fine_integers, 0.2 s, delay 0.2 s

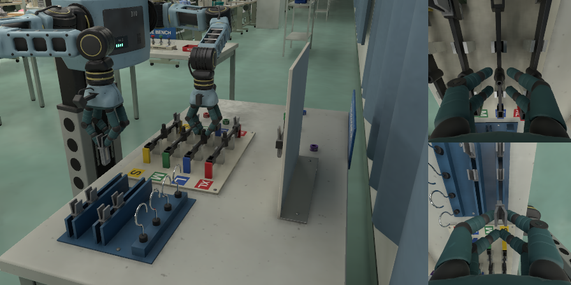R 384 -404 173, 1 -1 -100, -99 -17 0, 8, tips 19 -11 130, 19 13 130, -19 5 128, -19 -5 128. L 446 -54 85, 0 -1 -100, 99 14 0, 22, tips 19 19 131, 19 -19 131, -19 -19 131, -19 19 130. Base. Camera 1000 -1007 523, -44 80 -40, 88 48 0
38429,-40398,17301,23979,-20276,141,796,1858,-1081,13004,1857,1335,13038,-1857,531,12775,-1857,-540,12764,44622,-5377,8521,20516,23737,-94,2167,1854,1901,13096,1857,-1886,13086,-1857,-1857,13065,-1857,1899,13042,0,0,0

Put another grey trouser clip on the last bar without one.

39124,-30062,18256,23970,-20242,59,0,1858,14,12569,1857,-450,12304,-1857,-404,12336,-1857,396,12323,43452,-1376,12368,22348,22038,-74,2347,1854,1975,13113,1857,-1958,13069,-1857,-1976,13093,-1857,1972,13021,-25,11,3
